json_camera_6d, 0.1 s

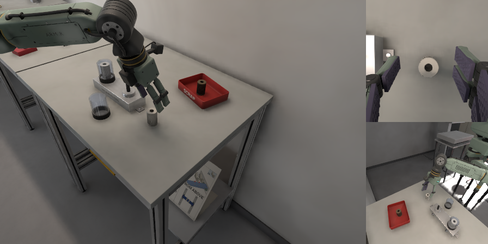R -89 -69 655, 17 55 82, 75 46 -47, 70. Base. Camera 1326, 5 -75 -66
{"arm": {"position": [-0.089, -0.069, 0.655], "rotation": [0.636, -0.698, 0.330, 0.752, 0.464, -0.468], "gripper": 0.070}, "base": [0.000, 0.000, 0.000]}

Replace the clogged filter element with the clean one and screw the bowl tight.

{"arm": {"position": [-0.091, -0.067, 0.654], "rotation": [0.637, -0.693, 0.337, 0.752, 0.463, -0.469], "gripper": 0.070}, "base": [0.000, 0.000, 0.000]}
